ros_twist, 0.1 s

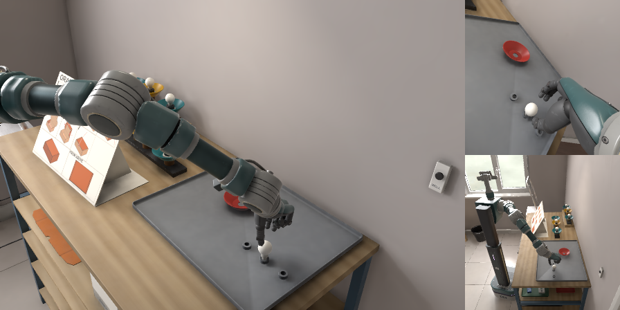R -262 -687 95, 0 0 -100, 59 -81 0, 45, tips 15 17 125, 24 77 125, 6 77 125, -10 40 66, -21 39 59. Base. Camera -915 -238 787, 76 -40 -52, -45 -89 3

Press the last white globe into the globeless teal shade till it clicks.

twist: {linear: {x: 0.012, y: -0.001, z: -0.020}, angular: {x: 0.13, y: 0.20, z: 0.00}}
gripper: {position: 0.045}
thumb: {thumb_x: 0.000, thumb_y: 0.000, thumb_z: 0.000}
index: {index_x: 0.000, index_y: 0.000, index_z: 0.000}
middle: {middle_x: 0.000, middle_y: 0.000, middle_z: 0.000}
ring: {ring_x: 0.000, ring_y: 0.000, ring_z: 0.000}
little: {little_x: 0.000, little_y: 0.000, little_z: 0.000}
cmd_vel: {linear: {x: 0.000, y: 0.000}, angular: {z: 0.00}}
